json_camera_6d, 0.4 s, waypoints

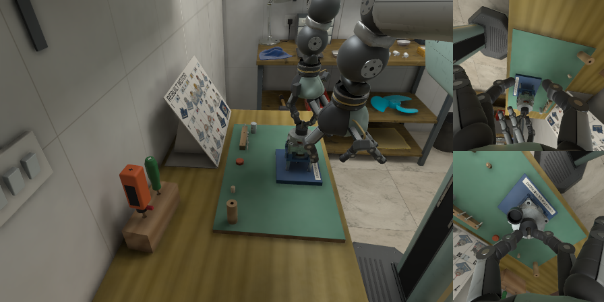R 228 -89 847, 5 82 57, 67 40 -62, 15, tips 0 -19 144, 23 102 129, 0 13 145, -23 101 131. L 228 12 624, 4 70 71, -100 3 2, 46, tips 0 33 145, 23 -102 130, 0 -31 146, -23 -102 130. Base. Camera 1459, -4 -82 -58
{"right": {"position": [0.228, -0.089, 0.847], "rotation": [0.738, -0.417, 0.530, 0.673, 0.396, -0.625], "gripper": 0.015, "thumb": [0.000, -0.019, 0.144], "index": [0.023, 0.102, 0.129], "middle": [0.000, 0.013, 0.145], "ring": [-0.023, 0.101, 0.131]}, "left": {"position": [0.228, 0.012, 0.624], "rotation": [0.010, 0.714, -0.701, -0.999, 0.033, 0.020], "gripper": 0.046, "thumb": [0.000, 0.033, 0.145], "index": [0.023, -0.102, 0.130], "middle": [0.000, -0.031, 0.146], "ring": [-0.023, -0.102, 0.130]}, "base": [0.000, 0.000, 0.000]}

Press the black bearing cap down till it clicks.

{"right": {"position": [0.228, -0.087, 0.848], "rotation": [0.738, -0.417, 0.531, 0.673, 0.403, -0.620], "gripper": 0.000, "thumb": [0.000, -0.004, 0.140], "index": [0.023, 0.099, 0.133], "middle": [0.000, -0.006, 0.137], "ring": [-0.023, 0.099, 0.133]}, "left": {"position": [0.228, 0.012, 0.624], "rotation": [0.010, 0.713, -0.701, -0.999, 0.033, 0.020], "gripper": 0.046, "thumb": [0.000, 0.034, 0.145], "index": [0.023, -0.103, 0.130], "middle": [0.000, -0.031, 0.146], "ring": [-0.023, -0.103, 0.130]}, "base": [0.000, 0.000, 0.000]}
